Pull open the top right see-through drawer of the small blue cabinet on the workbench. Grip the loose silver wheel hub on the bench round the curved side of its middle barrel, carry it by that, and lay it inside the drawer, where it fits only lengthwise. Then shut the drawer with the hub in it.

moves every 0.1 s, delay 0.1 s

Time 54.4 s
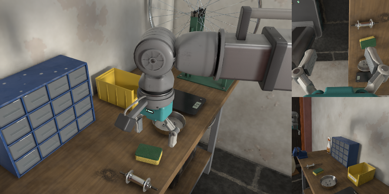C532 R504589348500600500416500555070e529540343

hold
R497500506500503500500
R492500515499506501500
R485500527499511501500
R480500538498516501500
R476500545498519502500
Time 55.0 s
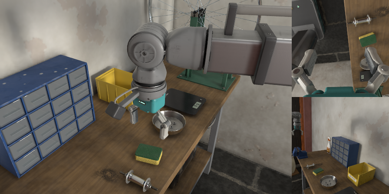C532 R500589357499600499424500565070e526540349

R474500549499521502500
R473500550499521502500
R472500550499521502500
R472500550499521503500
R473499551499521503500
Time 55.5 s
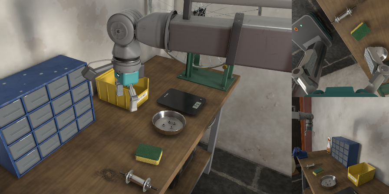C532 R485589385494600497455500589070e513540373

R473499551499521503500
R473499550500521503500
R473499550500521503500
R473499550500522503500
R473499551500522503500
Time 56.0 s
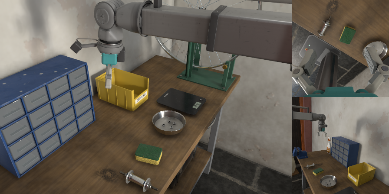C532 R471588413487599499495500600070e500540398

R473499550501521503500
R473499551501521503500
R473499550501521502500
R474499549501520502500
R476499545501519503500
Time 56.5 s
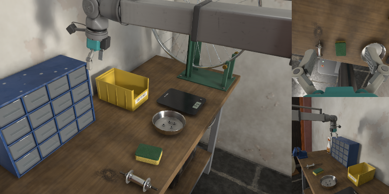C532 R456588441484598506535500594070e486540422

R481499537502516502500
R486499527502511501500
R491499515501507501500
R497499506
hold
